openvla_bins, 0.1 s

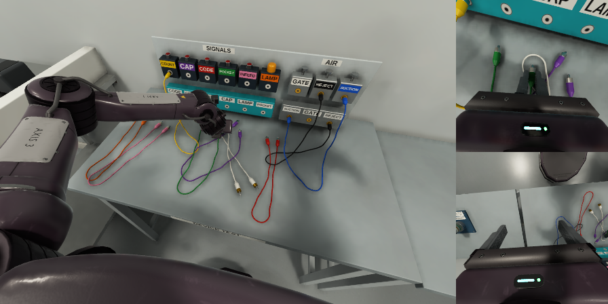R 442 36 228, 0 62 79, -97 -19 15, 110. L -34 -98 789, 6 -3 100, 100 7 -6, 13. Base. Head 14 52. Camera 583, 0 -61 -79

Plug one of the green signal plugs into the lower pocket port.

128 128 128 128 128 128 255 129 124 117 128 129 130 0 128 128 128 128 128
